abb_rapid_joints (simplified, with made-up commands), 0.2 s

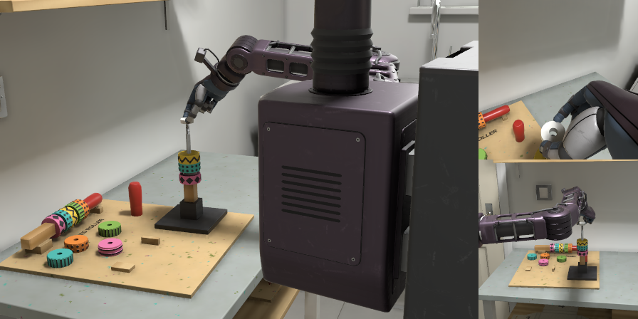R joints 101 77 -94 89 73 -52 74, 569 -425 256, 38 39 -84, 71 -71 0, 15, tips 13 20 104, 13 59 105, 5 37 57, -8 35 51, -18 34 46. Torso joints 662. Base. Camera -188 607 541, 50 -82 -29, -86 -51 -2
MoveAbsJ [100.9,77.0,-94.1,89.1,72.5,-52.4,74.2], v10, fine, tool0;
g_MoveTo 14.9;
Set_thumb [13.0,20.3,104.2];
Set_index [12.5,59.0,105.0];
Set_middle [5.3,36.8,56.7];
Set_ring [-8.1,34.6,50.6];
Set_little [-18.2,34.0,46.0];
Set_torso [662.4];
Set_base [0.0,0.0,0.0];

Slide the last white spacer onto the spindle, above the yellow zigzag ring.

MoveAbsJ [98.4,77.4,-94.9,89.6,71.1,-49.4,75.6], v100, fine, tool0;
g_MoveTo 0.3;
Set_thumb [13.3,25.0,103.3];
Set_index [13.2,55.5,104.6];
Set_middle [5.3,36.8,57.0];
Set_ring [-8.1,34.7,50.4];
Set_little [-17.8,33.9,46.2];
Set_base [0.1,-0.2,0.0];
